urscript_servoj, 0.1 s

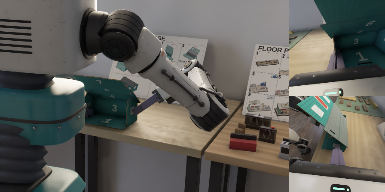R joints 30 41 -25 87 93 -78 115, 505 -172 55, 12 76 -64, 99 -16 0, 0. L joints 12 14 -52 104 -36 -54 59, 540 22 19, 92 -15 -37, -16 -99 0, 2. Torso joints 355. Base. Camera -832 -496 501, 94 21 -27, 23 -97 4
servoj([0.5239, 0.7191, -0.4389, 1.5199, 1.6158, -1.3531, 2.0115]) # right
rq_move(255) # right
servoj([0.2098, 0.2455, -0.9133, 1.8128, -0.6226, -0.9508, 1.0329]) # left
rq_move(251) # left
set_torso([0.355])
set_base([0.000, 0.000, 0.0000])

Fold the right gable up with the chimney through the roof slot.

servoj([0.5306, 0.6986, -0.4525, 1.5236, 1.5978, -1.3398, 2.0281]) # right
servoj([0.2094, 0.2457, -0.9127, 1.8112, -0.6211, -0.9488, 1.0349]) # left
rq_move(254) # left
set_base([0.000, 0.000, -0.0002])
